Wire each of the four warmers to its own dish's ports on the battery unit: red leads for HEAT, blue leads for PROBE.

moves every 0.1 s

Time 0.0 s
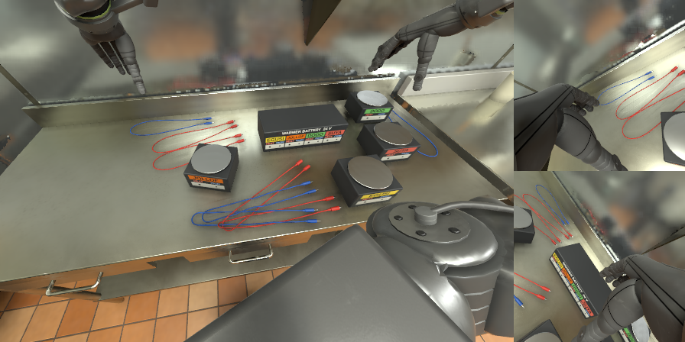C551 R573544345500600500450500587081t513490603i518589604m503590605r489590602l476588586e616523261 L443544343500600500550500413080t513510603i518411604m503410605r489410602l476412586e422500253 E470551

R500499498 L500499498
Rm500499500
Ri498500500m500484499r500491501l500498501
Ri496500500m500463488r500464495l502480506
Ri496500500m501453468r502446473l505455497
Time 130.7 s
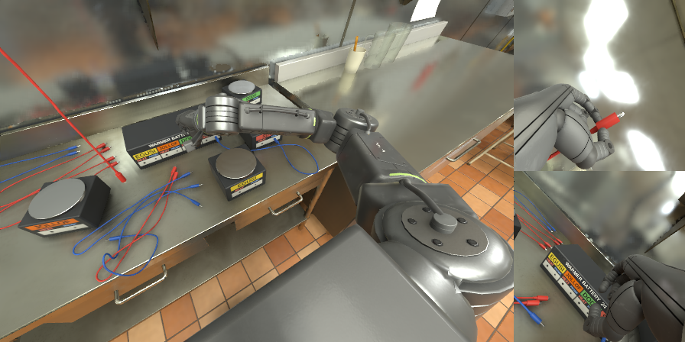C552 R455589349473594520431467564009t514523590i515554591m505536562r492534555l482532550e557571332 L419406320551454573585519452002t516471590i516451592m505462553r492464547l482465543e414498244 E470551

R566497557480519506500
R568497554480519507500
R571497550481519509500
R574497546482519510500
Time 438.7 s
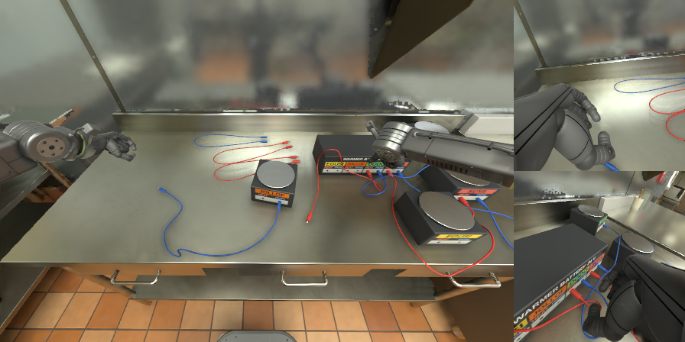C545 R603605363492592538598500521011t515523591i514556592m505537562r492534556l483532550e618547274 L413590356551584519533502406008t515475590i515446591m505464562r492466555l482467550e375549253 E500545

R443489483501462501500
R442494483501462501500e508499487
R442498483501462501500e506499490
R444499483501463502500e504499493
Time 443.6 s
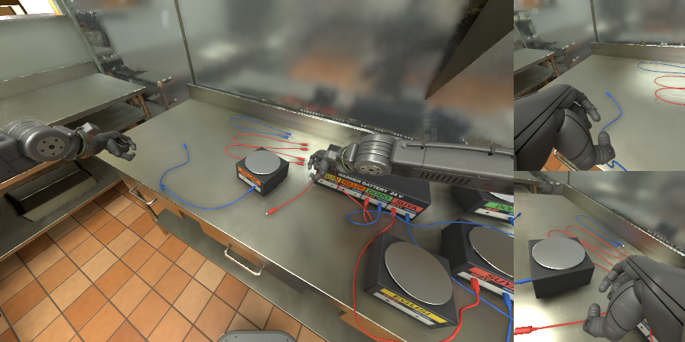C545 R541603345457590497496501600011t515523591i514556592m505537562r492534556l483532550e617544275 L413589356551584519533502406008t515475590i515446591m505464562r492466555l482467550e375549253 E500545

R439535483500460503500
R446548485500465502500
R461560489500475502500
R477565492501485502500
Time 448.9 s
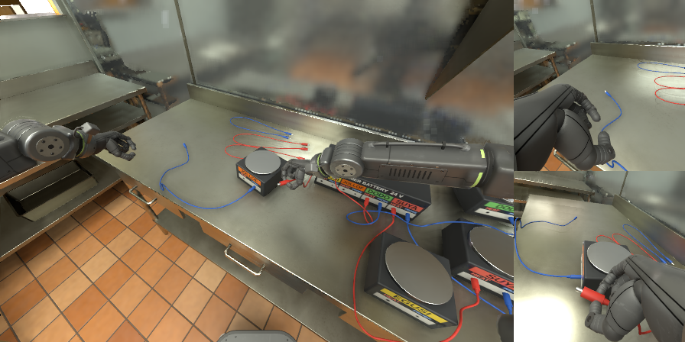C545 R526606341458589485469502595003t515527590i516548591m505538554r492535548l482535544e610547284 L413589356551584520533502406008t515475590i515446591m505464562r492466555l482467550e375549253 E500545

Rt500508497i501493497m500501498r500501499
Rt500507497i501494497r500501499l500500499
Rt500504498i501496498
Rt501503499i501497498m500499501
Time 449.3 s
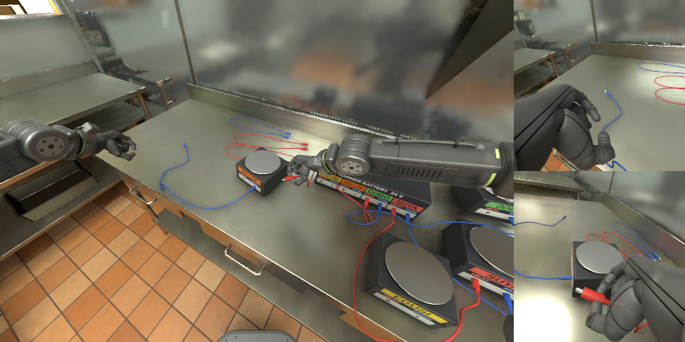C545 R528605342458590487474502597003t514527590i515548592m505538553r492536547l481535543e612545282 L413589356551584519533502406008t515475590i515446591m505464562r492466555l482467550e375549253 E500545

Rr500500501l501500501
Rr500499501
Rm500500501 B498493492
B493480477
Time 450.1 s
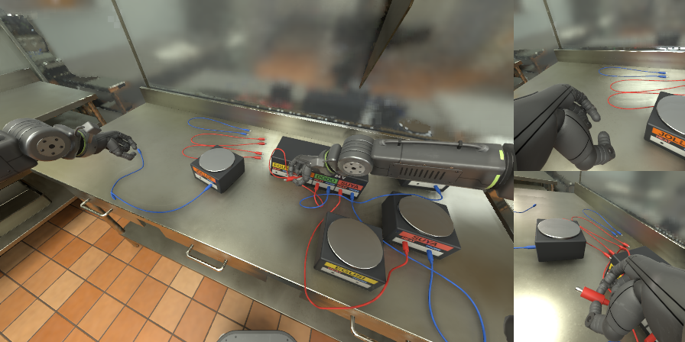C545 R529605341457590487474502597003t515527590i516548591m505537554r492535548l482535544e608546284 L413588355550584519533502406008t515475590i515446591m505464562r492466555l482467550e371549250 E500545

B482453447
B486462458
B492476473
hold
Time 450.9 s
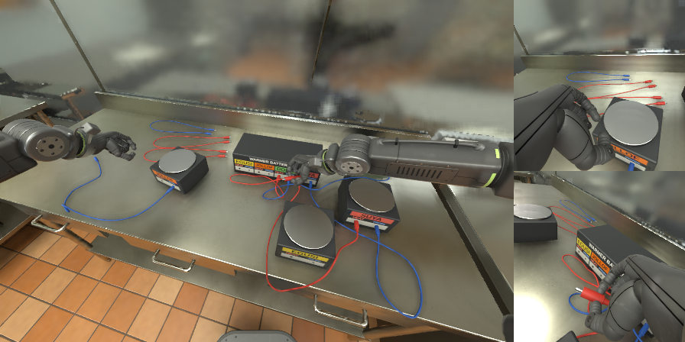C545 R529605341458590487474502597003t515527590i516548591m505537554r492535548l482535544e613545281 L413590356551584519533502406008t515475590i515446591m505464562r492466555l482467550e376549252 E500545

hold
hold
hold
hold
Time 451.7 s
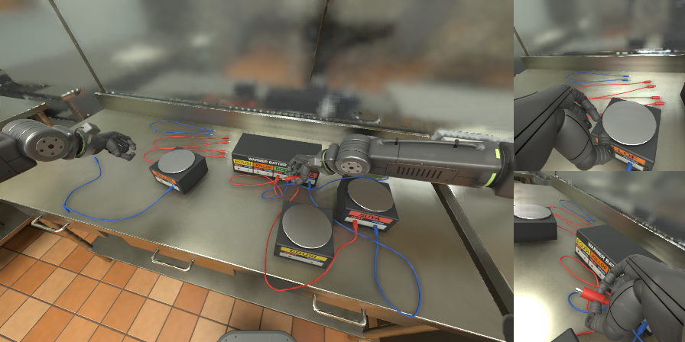C545 R528604342458590487474502597003t515527590i516548591m505537554r492535548l482535544e612545282 L413589356551584519533502406008t515475590i515446591m505464562r492466555l482467550e375549253 E500545

R525491508499515499500
R541489513499525499500
R552490517498532499500
R560493519498537499500t501505498i500496499
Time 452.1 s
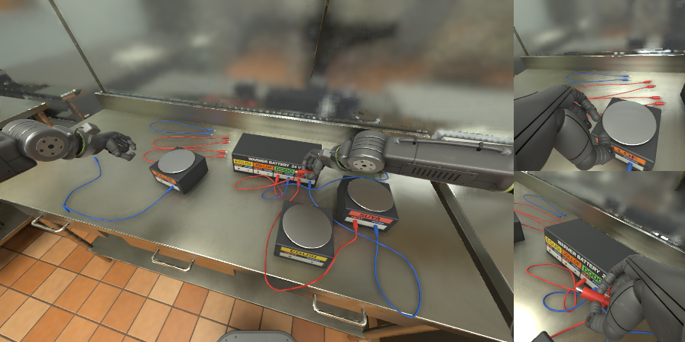C545 R541601346456590497500504600003t515527590i516548591m505537554r492535548l482535544e616546277 L413589356551584519533502406008t515475590i515446591m505464562r492466555l482467550e375549253 E500545

R563496521498539499500t501506497i500495498m500500499e512500483
R564498521498540499500t501507497i501494497r500501499l500500499
R563499522498540499500t501507497i501493496
R563499522497541499500t501508497i502492496
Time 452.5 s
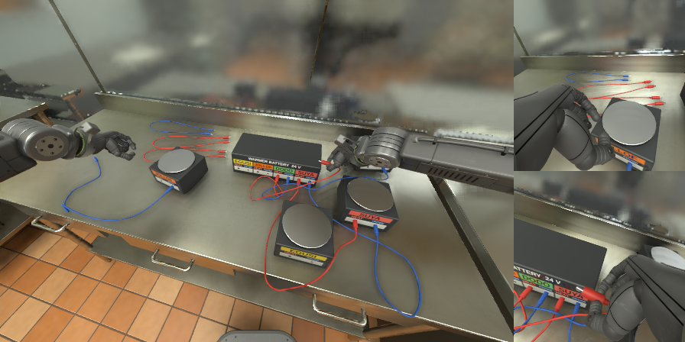C545 R560601354459590513542506591002t515528590i515548592m505537553r492536547l482535543e620546272 L413589356551584519533502406008t515475590i515446591m505464562r492466555l482467550e375549253 E500545

R564499522497541500500
R564499522498541500500m500501499e498498503
R563499522498540500500e496497506
R563500522498540500500e492497512
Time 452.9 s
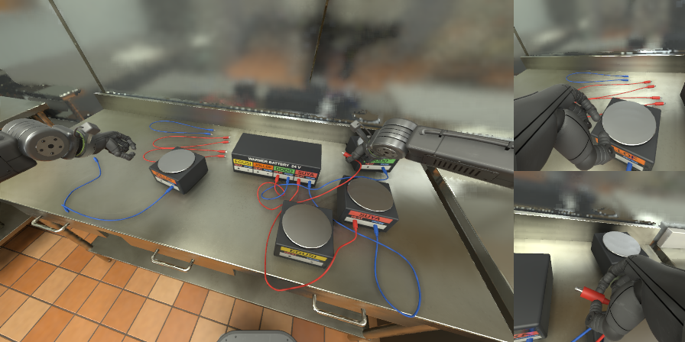C545 R578601360465590525573509568003t515528590i517548592m505538553r492536547l482535543e620546272 L413589356551584520533502406008t515475590i515446591m505464562r492466555l482467550e375549253 E500545

R562501522498540501500e490499515
R562504522498541501500e487499518
R562509522498540501500
R561517522498540501500
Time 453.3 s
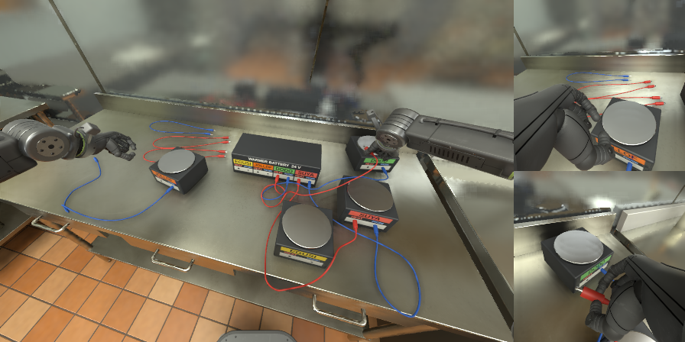C545 R598602368477591535594512531003t515528590i517548592m505538553r492536547l482535543e617546276 L413589356551584520533502406008t515475590i515446591m505464562r492466555l482467550e375549253 E500545

R558527521498538501500
R549543517499532501500
R537558512500524501500
R523566507500515500500e476532524
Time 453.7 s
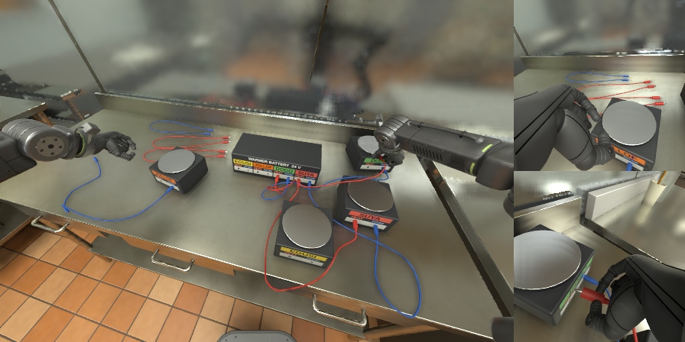C545 R615613374489591539599515495003t515528590i517548592m505538553r492536547l482535543e610552285 L413589356551584520533502406008t515475590i515446591m505464562r492466555l482467550e375549252 E500545

R511565502
R504556500
R501544498
R500528498
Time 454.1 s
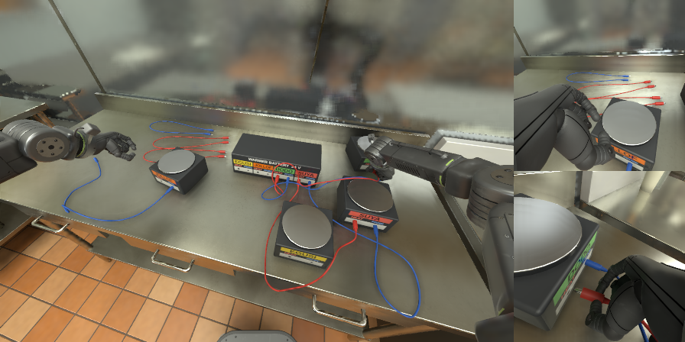C545 R618634375491591540598514488003t515528590i517548592m505538553r492536547l482535543e604561290 L413589355551584519533502406008t515475590i515446591m505464562r492466555l482467550e375549252 E500545

hold
Rt500506498i500493497
Rt500504499i499495498
Rm500499501
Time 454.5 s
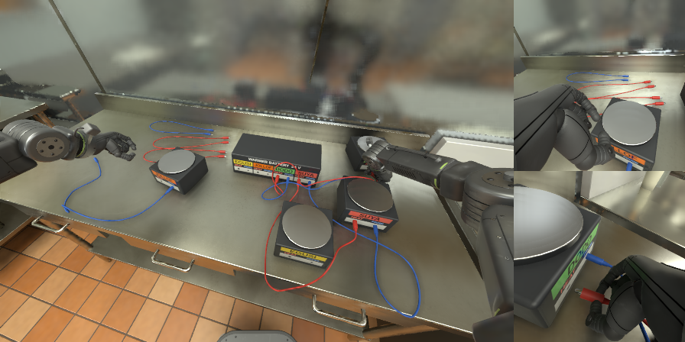C545 R618636375492591540598514488003t514528590i516548592m505538553r492536547l482535543e604563290 L413589356551584519533502406008t515475590i515446591m505464562r492466555l482467550e375549252 E500545

R500500499r500499501l500500501
Rm500499502
hold
R500497497501500500500t500505498i501494497
R500487492504496503500t500506498
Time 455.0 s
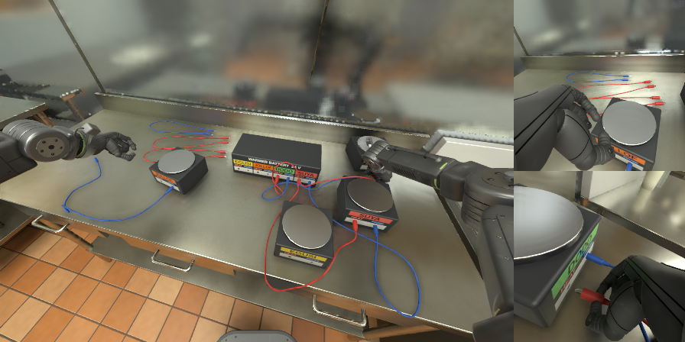C545 R618636375492591541598514488003t514527591i515548592m505537554r492535548l482535544e604563290 L413589356551584519533502406008t515475590i515446591m505464562r492466555l482467550e375549252 E500545

R500474485507491507500m500501499r500501499
R500460475511485511500t501507497i501493496l500500499
R500449466514480513500t501508497i501492496e553475436 Le501499502
R498444459517477513500t502509496i502491495m500500499
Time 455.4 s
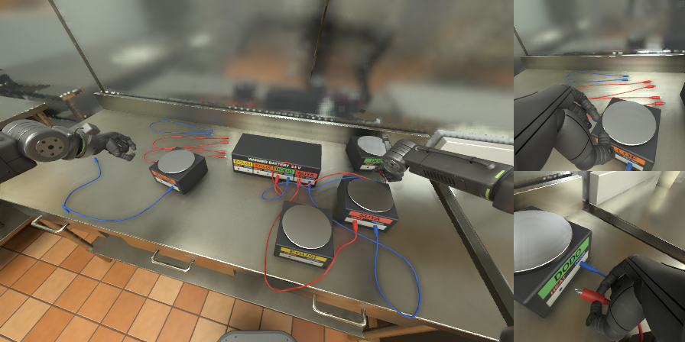C545 R617623368476584548597524506003t514528590i515548592m505538554r492536547l481535543e616557277 L413589355551584519533502406008t515475590i515446591m505464562r492466555l482467550e375549252 E500545

R496443454518475513500t502510495i502490494
R495445451519474512500i502489494
R495446450519474511500t501512494i502488493
R495447448518473510500
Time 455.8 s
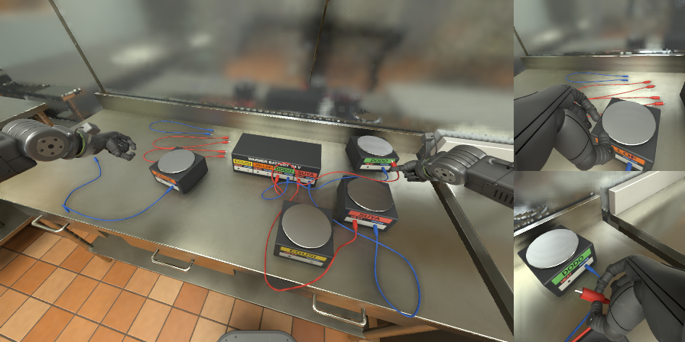C545 R615608356455572554589531533002t514528590i518547592m505538553r492536547l481535543e629554251 L413589356551584519533502406008t515475590i515446591m505464562r492466555l482467550e375548253 E500545

R494448447517473509500t502511495
R494449446516472510500
R493450447515472511500
R492450448514472512500e495518444
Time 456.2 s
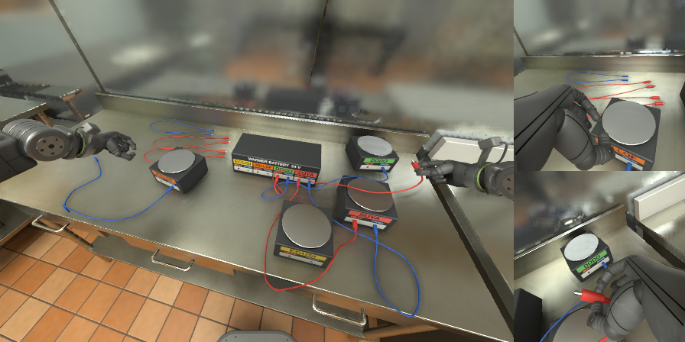C545 R612590337431555547569531565002t513528590i518547592m505538553r492536547l481535543e631557228 L413589356551584519533502406008t515475590i515446591m505464562r492466555l482467550e375548253 E500545

R491449449513472514500e493521454
R489448451512472516500
R487446454511472519500
R485444457510473520500t504512495
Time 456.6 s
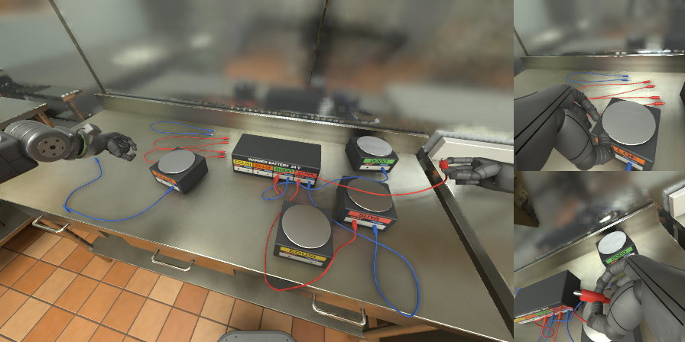C545 R608575322412538530543532585002t513528590i518547592m505538553r492536547l481535543e629564215 L413590356551584519533502406008t515475590i515446591m505464562r492466555l482467550e375549254 E500545

R484441460508476521500
R482437464504482519500
R481433469501489517500
R479429476498494514500e502498505
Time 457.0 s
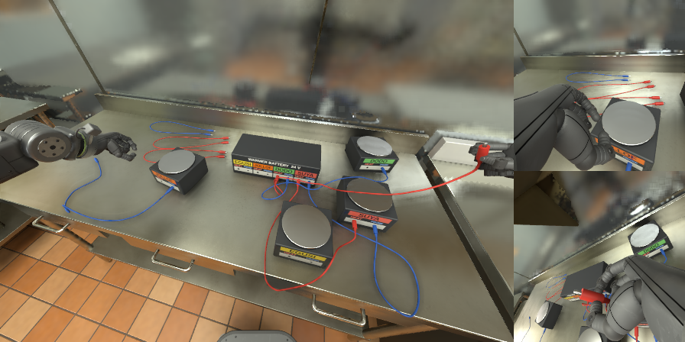C545 R603554311403518516521534592002t514528590i518547592m505538553r492536547l481535543e628566213 L413590356551584519533502406008t515475590i515446591m505464562r492466555l482467550e375548253 E500545

R478428483496498512500
R477427492495499510500
R476426500496500509500
R476426507497501508500
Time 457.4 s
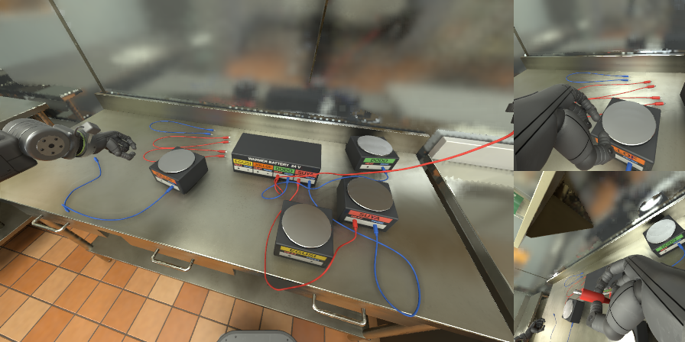C545 R595530309401509514517540590002t514528590i518547592m505538553r492536547l481535543e630562218 L413589356551584520533502406008t515475590i515446591m505464562r492466555l482467550e375548253 E500545

R476428513498501507500
R478433516498501505500t505512494
R480440518
R483451516499500503500
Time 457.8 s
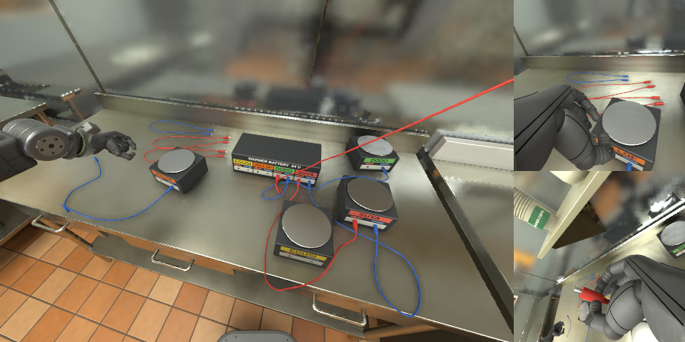C545 R590512314401505515515543589002t515528590i518547592m505538553r492536547l481535543e631553231 L413589356551584520533502406008t515475590i515446591m505464562r492466555l482467550e375548253 E500545

R487462513
R492476507
hold
hold
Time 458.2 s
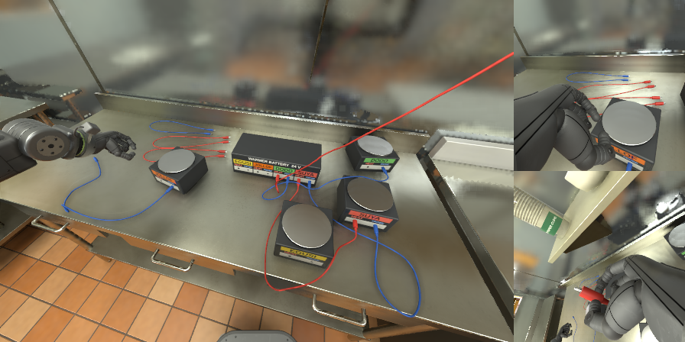C545 R586502317401503515515544589002t516528590i518547592m505538553r492536547l481535543e631547238 L413589356551584519533502406008t515475590i515446591m505464562r492466555l482467550e375548253 E500545

hold
hold
hold
R501502499500501500500
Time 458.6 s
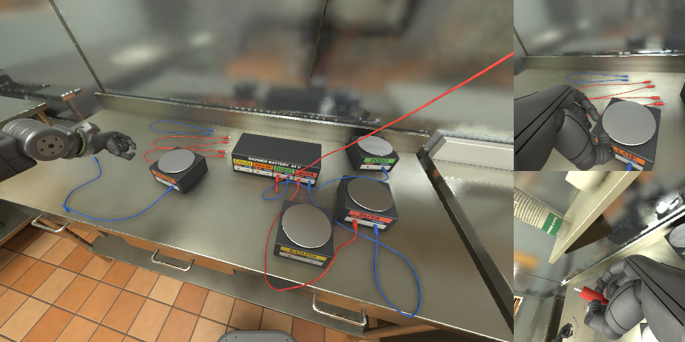C545 R586502317401503515515544589002t516528590i518547592m505538553r492536547l481535543e631547239 L413589356551584519533502406008t515475590i515446591m505464562r492466555l482467550e375548253 E500545

R506517499500504498500
R513535499499507496500t502511495i499489493
R522556498497510494500
R527570498496512493500t502510496i499490494e500527461 Le500500502
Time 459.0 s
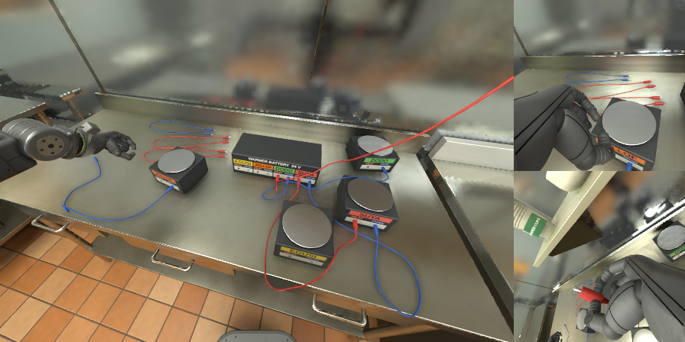C545 R591514318403507522523545586002t516528590i520547592m505538553r492536547l481535543e631551233 L413589356551584519533502406008t515475590i515446591m505464562r492466555l482467550e375548253 E500545

R527571497495512493500
R523561497495510494500
R515541497496507496500
hold
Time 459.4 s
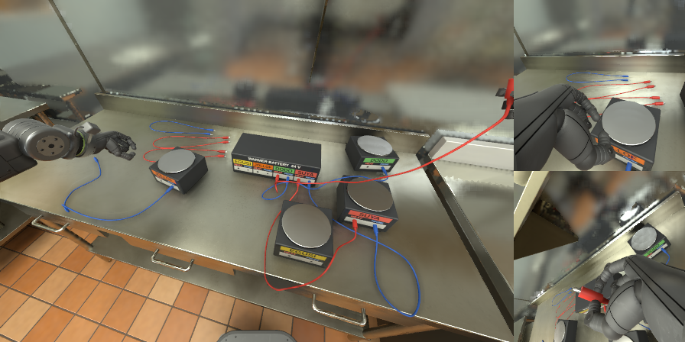C545 R598532318406513532534547581002t516528591i519547592m505538553r492536547l481535543e630558222 L413589356551584519533502406008t515475590i515446591m505464562r492466555l482467550e375549253 E500545

hold
R501502499t502509496i498492495
Rt501506498i497494497
Rt500505498i497495497
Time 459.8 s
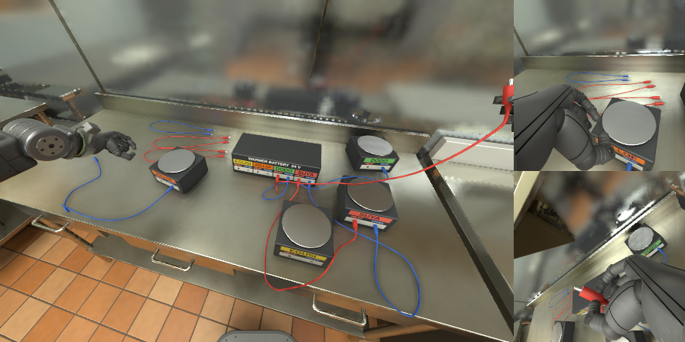C545 R598533318407514533535547581003t516527591i517548592m505538553r492536547l481535543e630559221 L413589356551584519533502406008t515475590i515446591m505464562r492466555l482467550e375548253 E500545

Rm500500501l501500501
Ri500496498r500499501 B499499505
B498498515
B497497527
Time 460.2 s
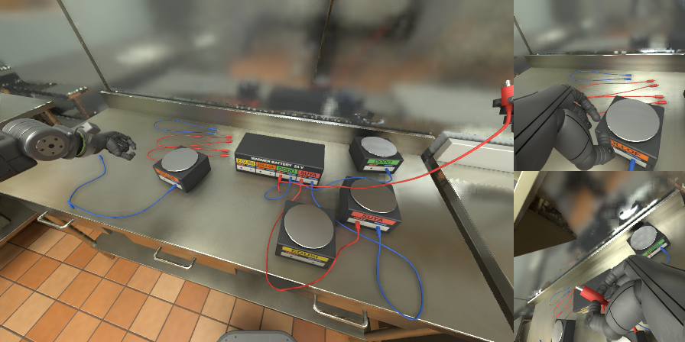C545 R598534318407514533535547581003t516527591i515548593m505538554r492535548l482535544e630559219 L413589356551584519533502406008t515475590i515446591m505464562r492466555l482467550e375548255 E500545

B495496537
B493495547
B492494557
B492493565
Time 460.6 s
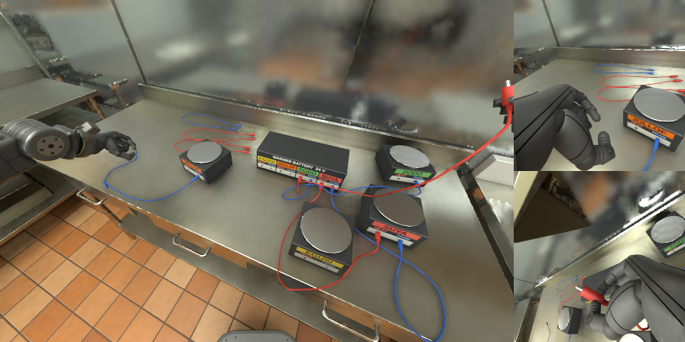C545 R598533318407514533535547581003t516527591i515548593m505538554r492535548l482535544e630559218 L413589356551584520533502406008t515475590i515446591m505464562r492466555l482467550e376549257 E500545

B491492571
B490492576
B490492579
B490491580
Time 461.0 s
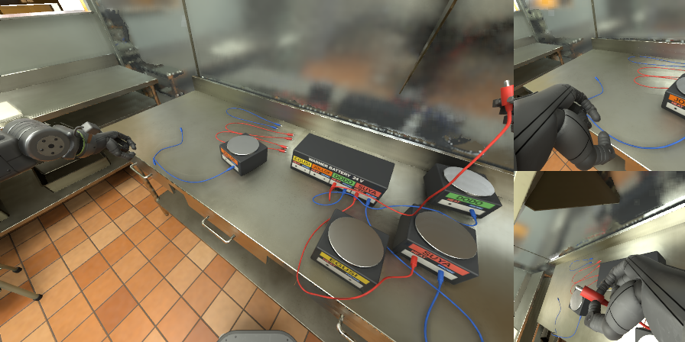C545 R598533318407514533535547581003t516527591i515548593m505538554r492535548l482535544e630559217 L413589356551584519533502406008t515475590i515446591m505464562r492466555l482467550e376548258 E500545

B490491579
B490491577
B491492573
B491493568
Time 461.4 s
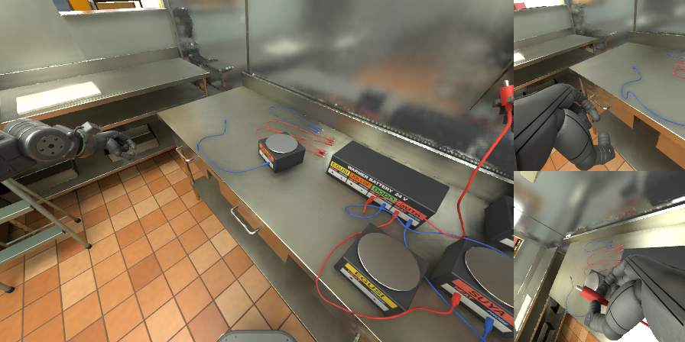C545 R598533318407514533535547581003t516527591i515548593m505538554r492535548l482535544e630559218 L413589356551584520533502406008t515475590i515446591m505464562r492466555l482467550e376549257 E500545

B492494560
B493494551
Rt499505497i501495497m500499501 B495495541
B496497531
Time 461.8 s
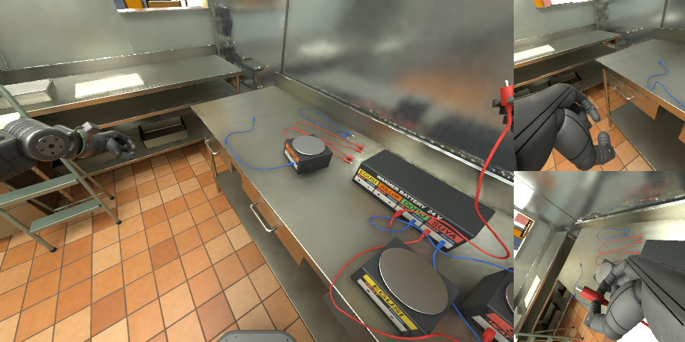C545 R598533318407514533535547581003t515527591i515548592m505537554r492535548l482535544e630559220 L413589356551584520533502406008t515475590i515446591m505464562r492466555l482467550e376549255 E500545

B498498520
hold
hold
hold
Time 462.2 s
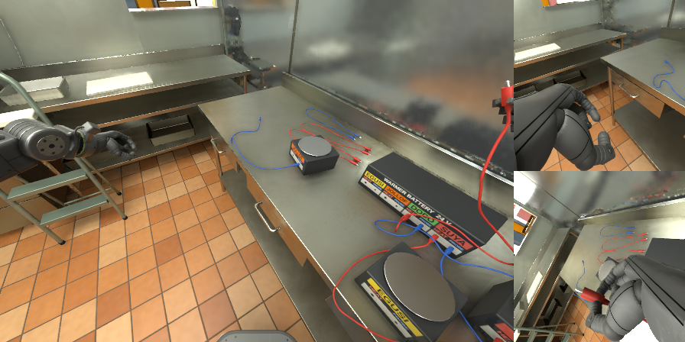C545 R598534318407514533535547581003t514527590i515548592m505537555r492535548l482535544e630559221 L413589356551584519533502406008t515475590i515446591m505464562r492466555l482467550e375548253 E500545

hold
hold
E493500
E472500
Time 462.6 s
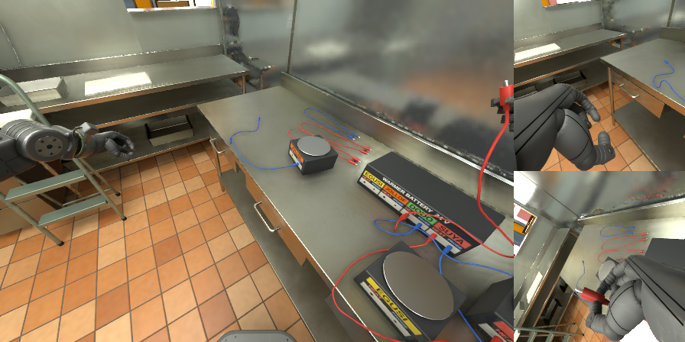C545 R597533319406514531534547581003t514527590i515548592m505537555r492535548l482535544e630559223 L411589355550584520534502406008t515475590i515446591m505464562r492466555l482467550e375549252 E499545

E444500
E426500
E429500
E452500
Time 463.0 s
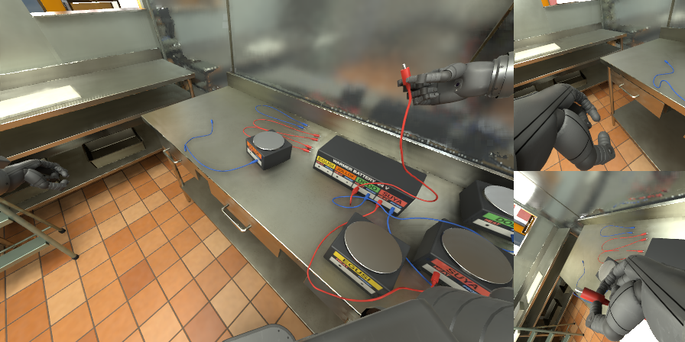C545 R568533342401514504511547587003t514527590i515548592m505537555r492535548l482535544e627559258 L379589325543584533559502419008t515475590i515446591m505464562r492466555l482467550e373548216 E483545

hold
hold
hold
hold
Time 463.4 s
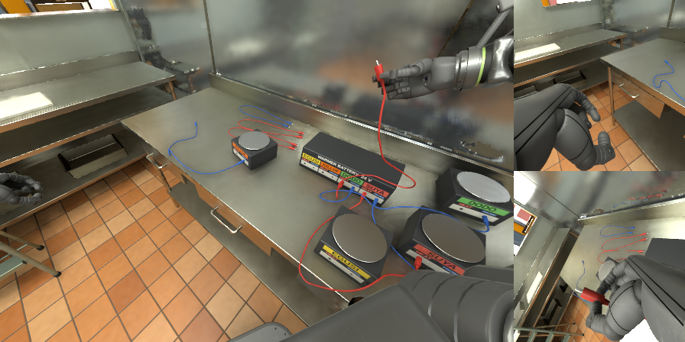C545 R562533345401514499506547588003t514527590i515548592m505537555r492535548l482535544e625559265 L374589318541584536563502422008t515475590i515446591m505464562r492466555l482467550e374548209 E480545

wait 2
R506515500499503499500
R513532501498505497500
R521553502495509496500
R528566503494511496500
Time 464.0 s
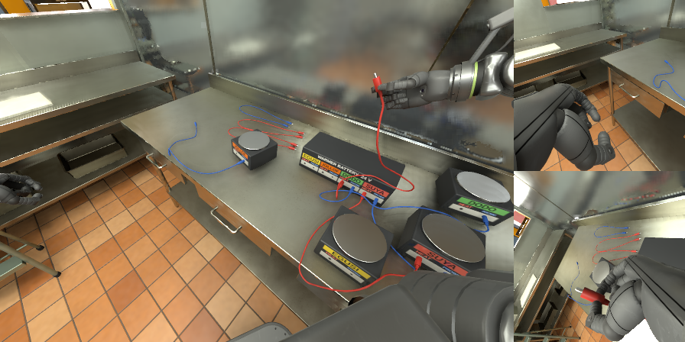C545 R565541346401516503511549587003t514527590i515548592m505537555r492535548l482535544e626561261 L374589318541584536563502422008t515475590i515446591m505464562r492466555l482467550e374548209 E480545

R533574503492513496500e502513467
R537577502491513496500t500506498i501494497e501511468
R540576501489514496500t501507497i502493496m500501499r499501499e500509471
R543575499488516496500t501508497i502492496l500500499e499507475
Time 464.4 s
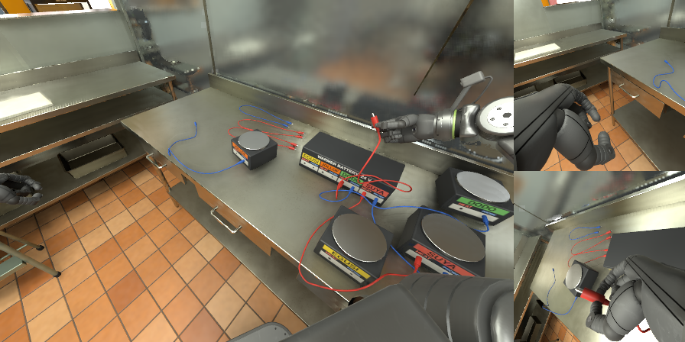C545 R576565348403521515524556579002t514527590i516548592m505537554r492535548l482535544e626564250 L374589318541584536563502422008t515475590i515446591m505464562r492466555l482467550e374548209 E480545

R549569497487518496500t501509496e499503476
R556562495486521495500i501491495m500500499
R563547493486524492500
R568532491485527489500t502509496
